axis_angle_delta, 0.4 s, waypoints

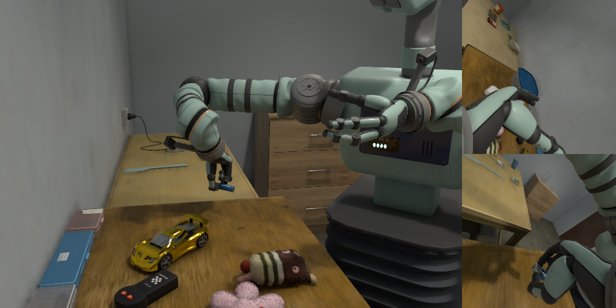R 313 -345 57, 0 -1 -100, -100 -4 0, 2, tips 14 27 90, 16 47 91, 6 37 54. L 450 -29 297, 42 -90 14, -87 -34 37, 81, tips 13 10 103, 18 -89 104, 3 -89 105. Camera 1019 190 397, -78 -56 -27, -58 81 0

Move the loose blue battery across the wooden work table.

right position: 0.5 2.8 0.0; rotation: 0.00 0.01 1.00 17.0; gripper: 0.0; thumb: 0.2 1.4 -0.6; index: 0.1 -1.3 -0.8; middle: 0.0 0.1 -0.1
left position: 0.0 0.1 0.0; rotation: -0.62 -0.76 -0.19 0.1
